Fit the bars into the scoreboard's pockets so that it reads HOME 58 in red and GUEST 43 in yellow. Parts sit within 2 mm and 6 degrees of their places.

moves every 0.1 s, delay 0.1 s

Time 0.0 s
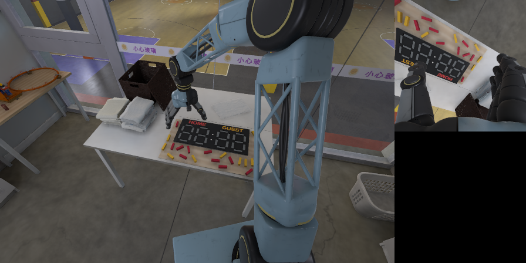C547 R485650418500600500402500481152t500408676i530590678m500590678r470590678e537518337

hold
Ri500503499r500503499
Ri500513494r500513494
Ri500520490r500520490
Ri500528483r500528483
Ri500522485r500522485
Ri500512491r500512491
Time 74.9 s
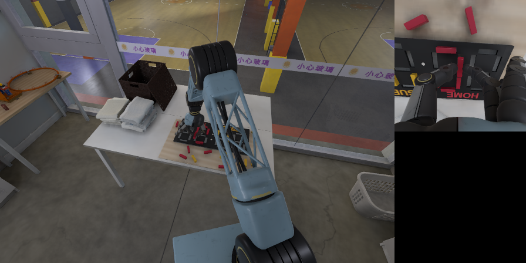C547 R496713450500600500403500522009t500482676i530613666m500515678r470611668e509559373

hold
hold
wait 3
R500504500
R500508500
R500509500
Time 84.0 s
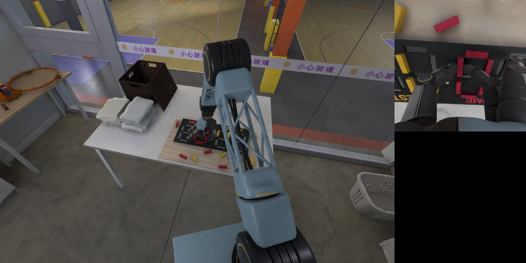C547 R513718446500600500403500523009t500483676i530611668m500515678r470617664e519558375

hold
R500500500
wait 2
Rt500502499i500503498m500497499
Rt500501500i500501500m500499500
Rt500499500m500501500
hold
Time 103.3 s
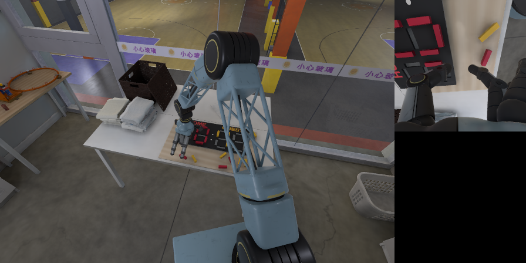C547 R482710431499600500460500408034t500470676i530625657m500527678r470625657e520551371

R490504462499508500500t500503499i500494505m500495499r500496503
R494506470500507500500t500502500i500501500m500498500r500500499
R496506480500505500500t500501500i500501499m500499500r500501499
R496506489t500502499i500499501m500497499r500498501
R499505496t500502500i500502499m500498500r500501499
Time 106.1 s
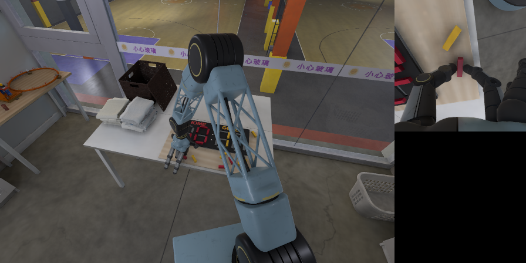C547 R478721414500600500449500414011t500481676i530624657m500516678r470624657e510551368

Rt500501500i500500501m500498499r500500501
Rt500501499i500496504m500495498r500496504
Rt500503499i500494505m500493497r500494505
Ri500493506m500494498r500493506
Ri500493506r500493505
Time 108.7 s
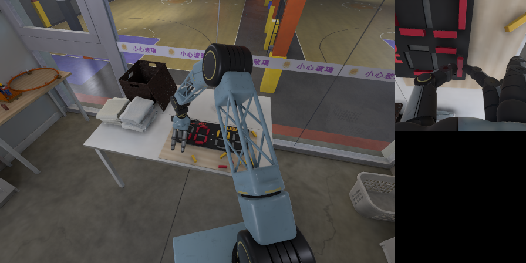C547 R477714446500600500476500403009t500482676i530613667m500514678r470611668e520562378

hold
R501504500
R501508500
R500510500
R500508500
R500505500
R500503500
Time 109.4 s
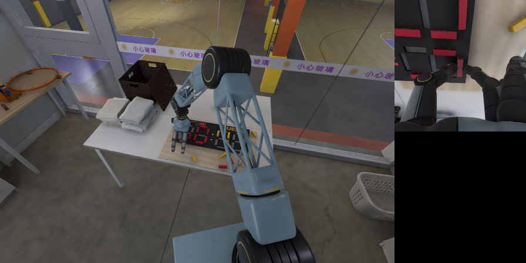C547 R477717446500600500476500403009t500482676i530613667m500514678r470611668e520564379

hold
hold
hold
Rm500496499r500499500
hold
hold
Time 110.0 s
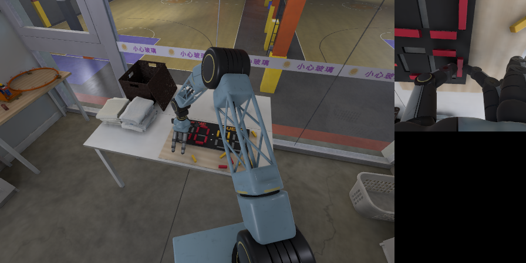C547 R477718446500600500476500403009t500482676i530613667m500514678r470611668e519565379

Rt500502499i500502499m500498499
Rt500499500i500501500m500499500r500501500
Rm500501500
Rt500499500
Rt500499500m500501500
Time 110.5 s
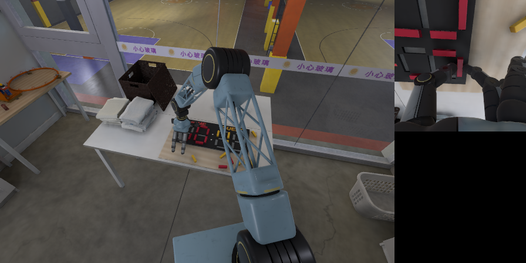C547 R477718446500600500476500403011t500481676i530614666m500515678r470611667e519565379

Rt500498500m500501500
Ri500506495m500503500r500506495
Ri500507495r500510493
Ri500505496r500511492
Ri500505496r500508494
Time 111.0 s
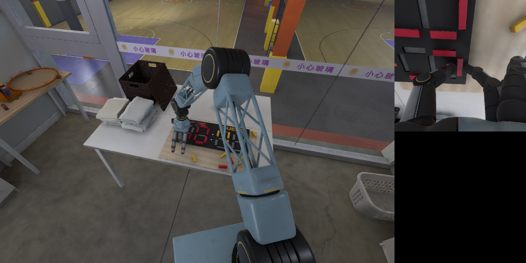C547 R477718446500600500476500403015t500479676i530615665m500518678r470616664e519565379

R500497500t500498500i500507494m500502500
R500490500r500502498
R505483497500502500500i500504496
R514478492500506499500i500502498r500502498
R525481487500510499500i500502498r500503497
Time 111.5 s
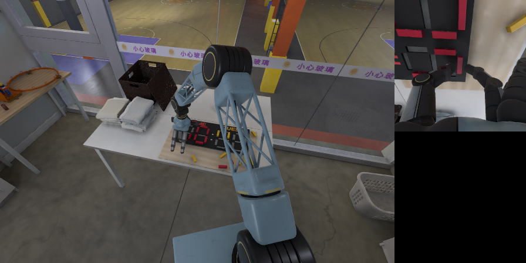C547 R478714446500600500475500403019t500477676i530623658m500520678r470622659e520562378

R534488483500514500500i500504496
R540494480499517500500
R541498478499517500500
R540500478500517500500e511483489
R541500478500517500500i500503497e511484489
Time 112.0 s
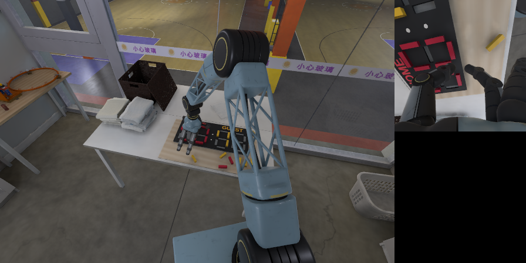C547 R495709436500600500451500413020t500477676i530622659m500520678r470622659e527550371

R541499478499517500500e513486490
R541500478499517500500i500503497
R541500479499517500500
R540500478500517500500
R541499478500517499500
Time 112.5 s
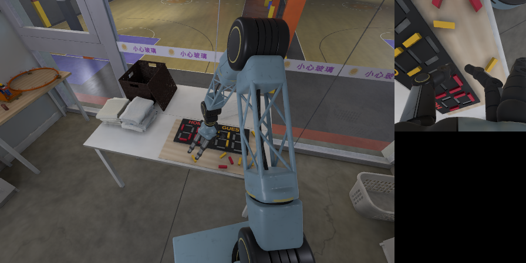C547 R518709424500600500425500433020t500477676i530621660m500520678r470622659e535542365

R541499478499517500500i500503497
R541501479499517500500
R541503479499517500500
R535506480500515499500i500503497
R530508484500512499500
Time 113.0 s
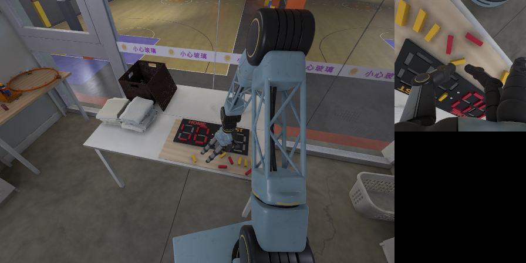C547 R540709412500600500408500461020t500477676i530620661m500520678r470622659e545537361

R520509490500508500500i500503497
R510508495i500503497
R503506498499501500500i500503497
R501503499i500503497
Ri500503497
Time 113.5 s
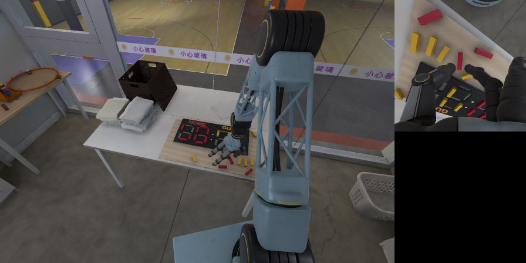C547 R549713407500600500404500473020t500477676i530617663m500520678r470622659e549538362

R500500500
Ri500505496
Ri500506495
hold
Ri500505496
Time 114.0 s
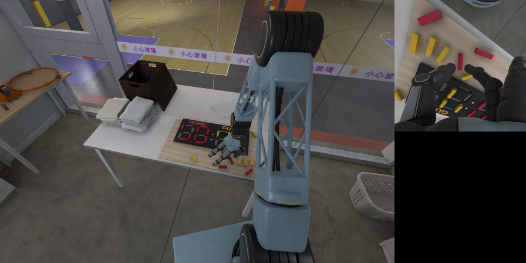C547 R549714407500600499404500473020t500477676i530618663m500520678r470622659e549538362

Ri500505496
R500503500i500505496
R500508499i500503497
R500511499
R500513499
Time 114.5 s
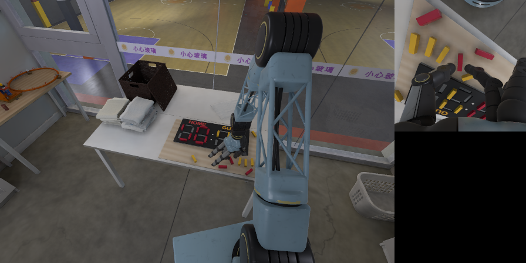C547 R549715407500600499404500473020t500477676i530623659m500520678r470622659e549539363

R500512500
R500509500
R500505500
hold
hold
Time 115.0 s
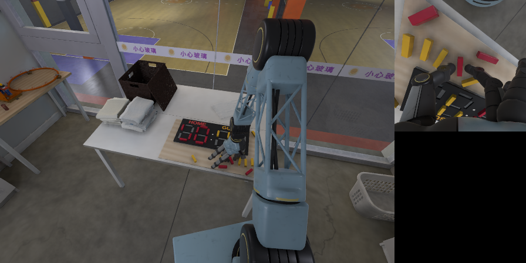C547 R549721407500600499404500474020t500477676i530624657m500520678r470622659e549543367

Rt500503500m500497500r500503498
Rt500506500m500494500
R500501500
Rt500506500m500494500
Rt500501500m500497500
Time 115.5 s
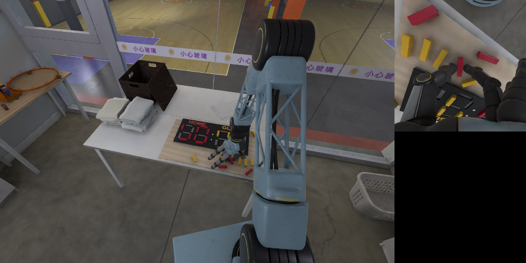C547 R549721407500600499404500473011t500481676i530624657m500516679r470624657e549543367

Rt500503499i500498502m500495498r500498502
Rt500503498i500493506r500494505
Rt500505498m500493497r500493506
Ri500493505r500492506
Ri500494504r500492506
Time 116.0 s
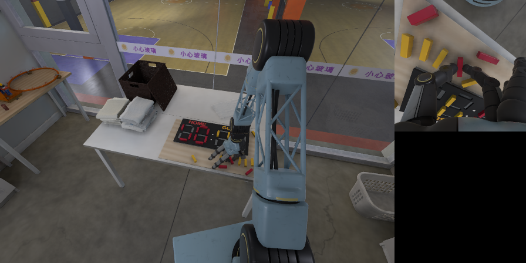C547 R549721407500600499404500473009t500482676i530618662m500515678r470619662e549544367

Ri500494504m500494498
R500498500
R500492500i500497502r500497502
R499484500501501500500
R496477504501504500500e489484486
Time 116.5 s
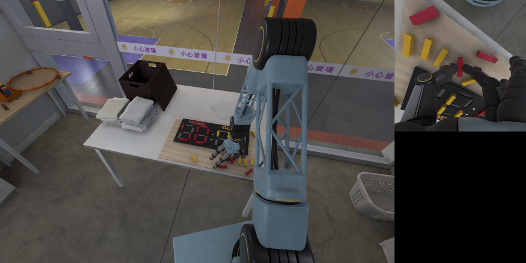C547 R549719407500600500404500474009t500483676i530611667m500515678r470611667e549542366

R491474510500508500500e484484486
R485479517499513500500e481491492
R482488520499516500500e479499499
R480495523500518499500e477505504
R480499522500518499500e477507506
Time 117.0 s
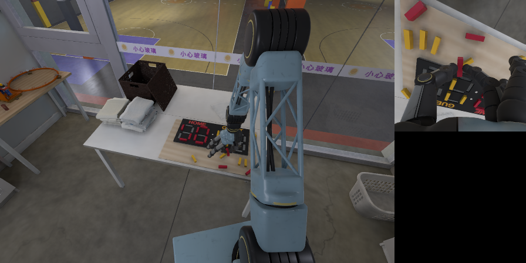C547 R542709415500600500400500495009t500483676i530611667m500515678r470611668e541537361

R481500522500518500500e477509507
R480500522500517500500
R480500522501517500500
R481500522501518500500
R481500523501518500500
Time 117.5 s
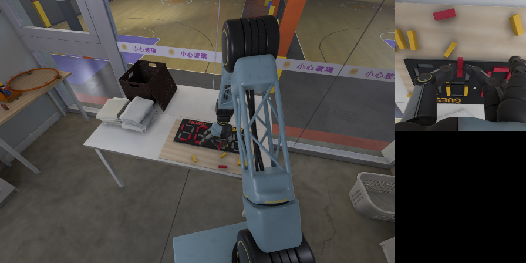C547 R532709427500600500404500529009t500483676i530611667m500515678r470611668e529542365

R480500523501517500500
R480500522500517500500
R481500522500518500500
R480500522500518500500
R480500522501517500500
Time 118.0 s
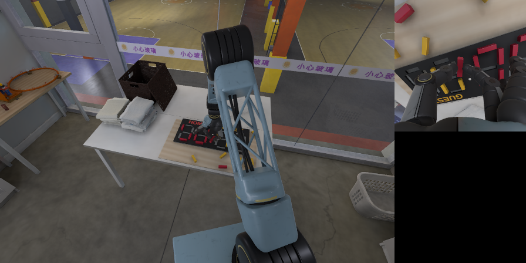C547 R521709439501600499420501560009t500483676i530611667m500515678r470611668e517548368

R481500522501517500500
R480500522501518501500
R481500522500518501500
R481500522500517500500e479517504
R481500522501517500500e478518504
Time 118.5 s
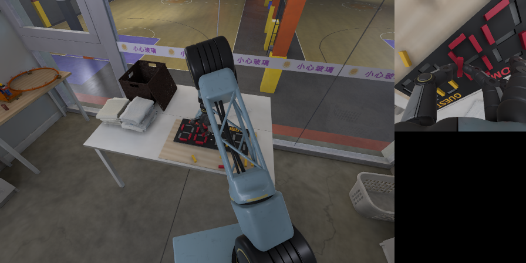C547 R510708452500600500444500583009t500483676i530611667m500515678r470611668e507556370

R480500522501517500500
R481500522501518500500
R480500522500518500500
R480500522500517500500
R481500522501517500500
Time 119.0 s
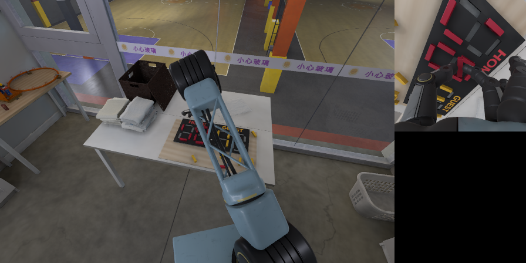C547 R500709464501600499475501597009t500483676i530611667m500515678r470611668e497567373

R481500522501518500500
R480500522501518501500
R481502522501517501500
R482504521501516500500
R484507518500514500500
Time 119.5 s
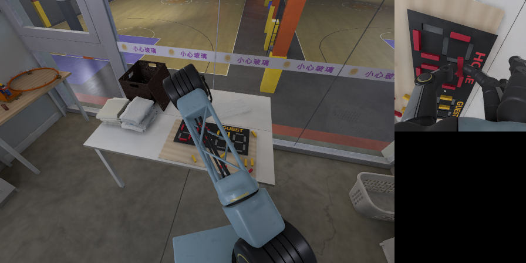C547 R489709476500600500508500600009t500483676i530611667m500515678r470611668e490579376

R487510514500511501500
R494510508501507501500
R498507503501503500500
R499504501
hold
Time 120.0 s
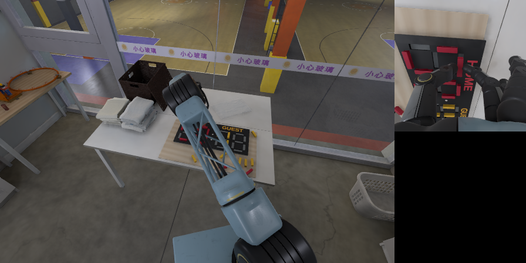C547 R484713481500600500523500597009t500483676i530611667m500515678r470611668e488589379

hold
hold
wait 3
R500504500
R500509501
R500510501
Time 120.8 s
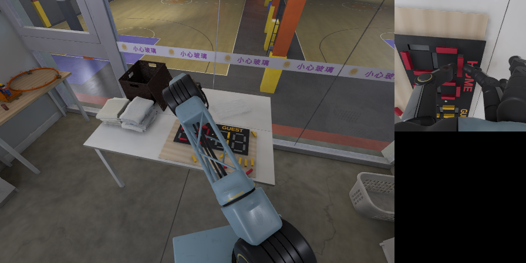C547 R484714481500600500522500597009t500483676i530611667m500515678r470611668e488590380

R500508500
R499505500
R499503500
R500502500
hold
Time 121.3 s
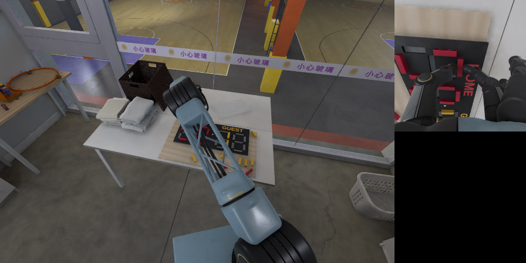C547 R484718481500600500522500597009t500483676i530611667m500515678r470611668e488593380

hold
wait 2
Rt500502499m500497499
Rt500499500m500499500
Rm500501500
Rt500499500
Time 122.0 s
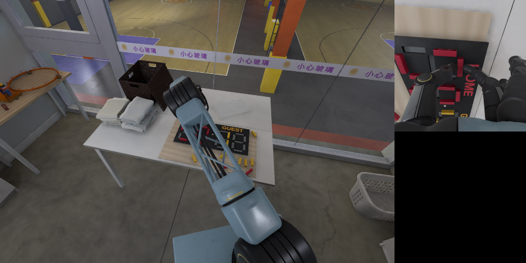C547 R484718481500600500522500597010t500482676i530611667m500515679r470611668e488593380

Rt500499500m500501500
Rt500498500m500501500
Rt500496500m500503500
R500500500t500495500m500504499
Rm500504500
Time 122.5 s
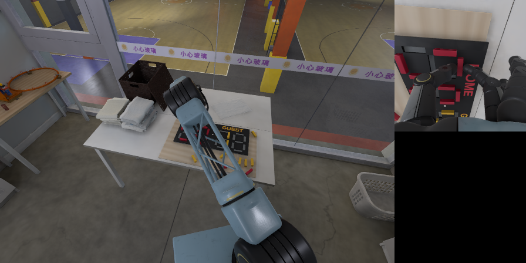C547 R484719481500600500522500597014t500480676i530611667m500517678r470611668e488593380

Rt500496500m500502500
R500496500t500496500m500502500
R500490500m500501500
R504482495500498500500t500500501i500506496r500506496e498485494
R512478486500494500500t500502500i500509493r500510493e499472490
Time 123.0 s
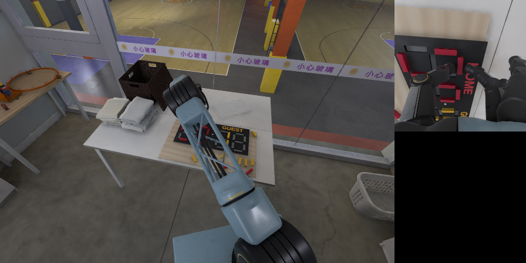C547 R484716481500600500522500598022t500475676i530611667m500521678r470611668e488592380

R521481475500490500500i500510492r500511492
R530487466500486500500i500508494r500508494
R534494460499483500500r500504496
R535497459499482500500i500503498r500502498
R535499459499483499500r500504497
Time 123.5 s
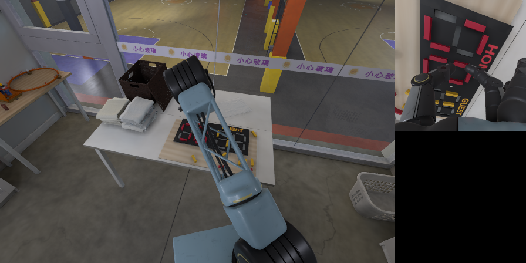C547 R498709465500600501498499600021t500477676i530624658m500521678r470621660e492571373

R534500459499483499500e517470489
R534500459499483499500r500503497e520472490
R535500459499483500500e524473491
R536500459499483500500e527474491
R535500459499483499500
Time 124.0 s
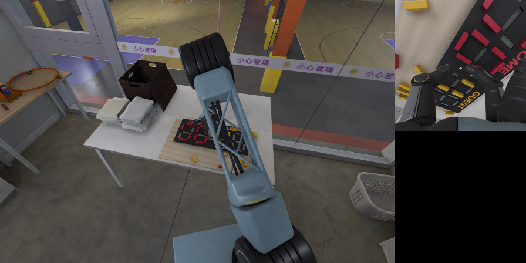C547 R517709442500600501465499594021t500477676i530625657m500521678r470625657e504554367

R534501459499483499500
R534502459499483500500
R531505463499485500500
R526508470499488500500
R517509480499492500500
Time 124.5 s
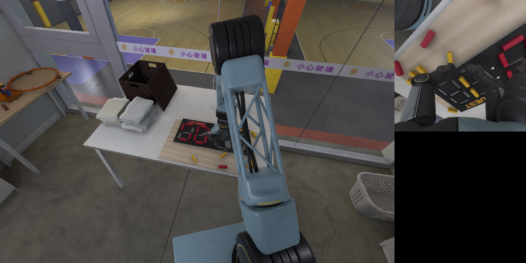C547 R534710421500600501438499579021t500477676i530625657m500521678r470625657e521542363

R509508490499496500500
R503506496
hold
R500501501
hold
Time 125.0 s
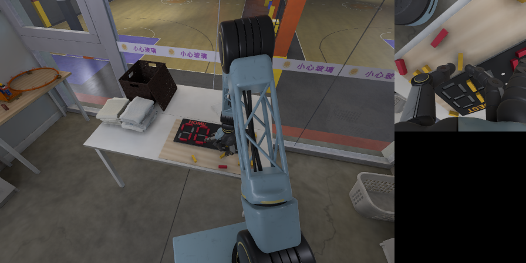C547 R538713417500600500434500575021t500477676i530625657m500521678r470625657e527542364

hold
hold
R500505499
R499511500
R499514500
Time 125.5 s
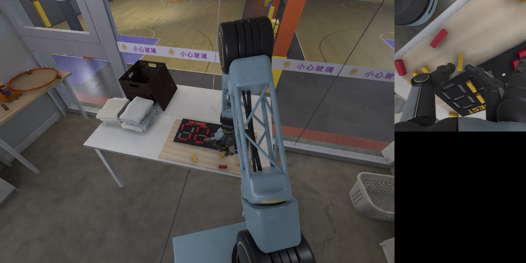C547 R538715417500600500434500575021t500477676i530625657m500521678r470625657e527543365

R500513500
R500510500
R500507500
R500504500
R500501500
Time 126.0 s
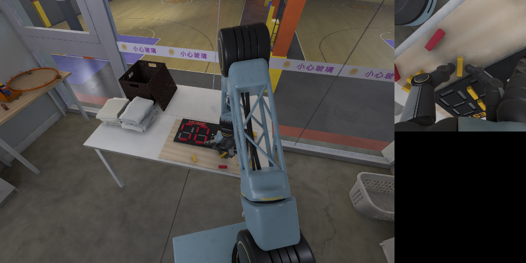C547 R538721417500600500434500575021t500477676i530625657m500521678r470625657e527547369

hold
Rt500502500m500498500
R500500500t500505500m500495500
Rm500495500
Rt500505500m500495500
Rt500505500m500495500
Rt500502500m500498500
Rt500502499i500499501m500495498r500498502
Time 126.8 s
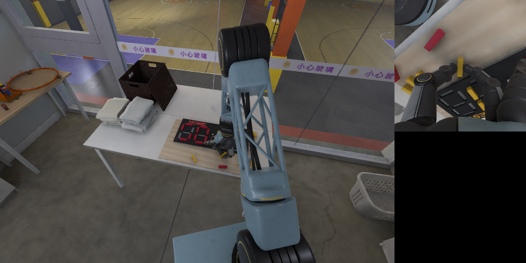C547 R538721417500600500434500575010t500482676i530625657m500515679r470625657e527547369

Ri500496503r500493506
Rt500504499i500495505m500494498r500493506
Ri500495504r500493506
Ri500493505r500494504
hold
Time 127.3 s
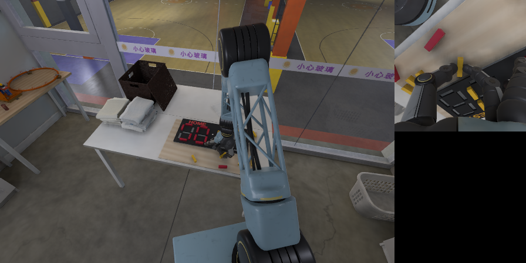C547 R538721417500600500434500575009t500482676i530619662m500515678r470617663e527547369

Ri500494504r500497502
R500499500i500496503r500497502
R500493500
R501484501500501500500
R505477506500504500500
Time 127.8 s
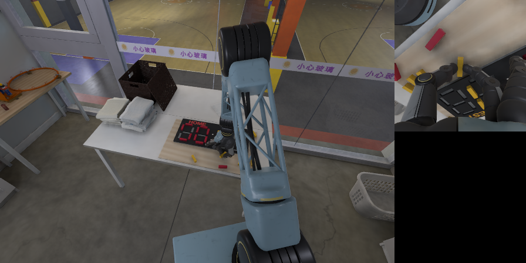C547 R538719417500600500434500575009t500482676i530612667m500515678r470611667e527546368

R509475512500508500500e493489489
R515481520500512500500e494497496
R518490526500516500500e498505504
R521497528500517500500
R521499528500517499500
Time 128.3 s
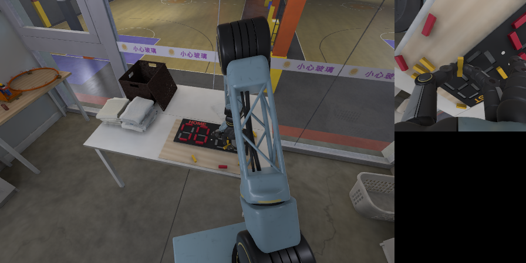C547 R545709426500600500452500588009t500482676i530611667m500515678r470611667e525543365

R521499528500517499500
R521500527500517500500
R521500527501517500500
R521500528501517500500
R521500528501517500500
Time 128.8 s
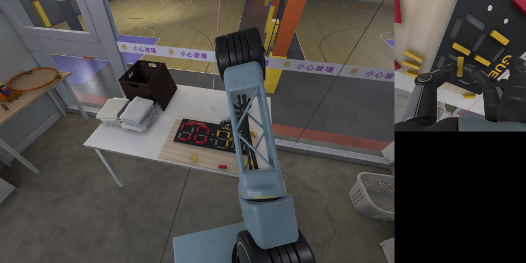C547 R556709442500600500482500598009t500482676i530611667m500515678r470611667e526551372

R522501528500518500500
R520502527500517500500
R519504527501516500500
R517506522501514500500
R513508516501511500500
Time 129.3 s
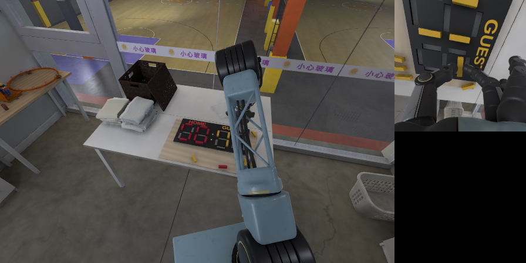C547 R568710456500600499515501599009t500482676i530611667m500515678r470611667e529562380

R507508510501506500500
R503506504
R501503501
hold
R500501500
